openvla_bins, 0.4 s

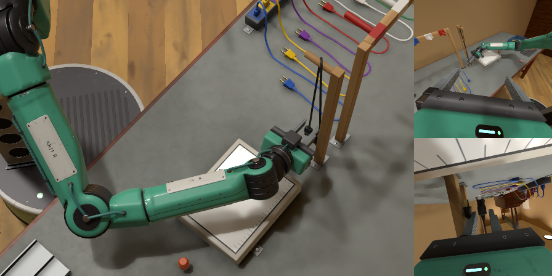R 236 -23 1603, 59 -53 62, -79 -53 30, 28. L -17 -526 1511, 21 98 -5, -95 22 21, 110. Camera 1525, -5 -45 -89

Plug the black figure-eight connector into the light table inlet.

128 128 128 128 128 128 0 128 128 128 128 128 128 255
